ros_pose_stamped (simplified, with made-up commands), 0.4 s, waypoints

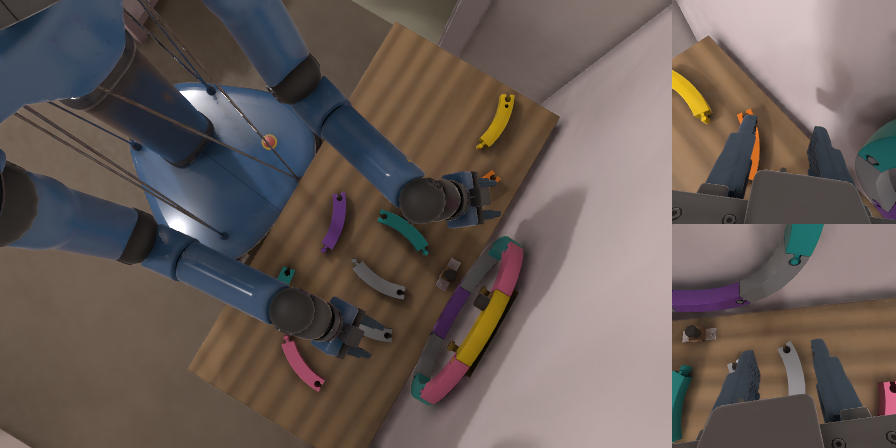R 600 -92 195, 65 13 -74, 20 -98 0, 47. L 620 255 213, 48 47 -74, 70 -71 0, 47. Base. Camera 461 -7 1462, -3 4 -100, 79 61 0
right_pose: {position: {x: 0.5999, y: -0.0918, z: 0.1954}, orientation: {x: -0.929, y: -0.095, z: -0.356, w: 0.036}}
right_gripper: {position: 0.0471}
left_pose: {position: {x: 0.6202, y: 0.2550, z: 0.2129}, orientation: {x: -0.865, y: -0.353, z: -0.331, w: 0.134}}
left_gripper: {position: 0.0467}
base: {forward: 0.0000, left: 0.0000, turn_left: 0.000}

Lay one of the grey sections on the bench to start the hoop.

right_pose: {position: {x: 0.6002, y: -0.0932, z: 0.0997}, orientation: {x: -0.929, y: -0.094, z: -0.355, w: 0.036}}
left_pose: {position: {x: 0.6206, y: 0.2535, z: 0.1173}, orientation: {x: -0.865, y: -0.353, z: -0.331, w: 0.134}}
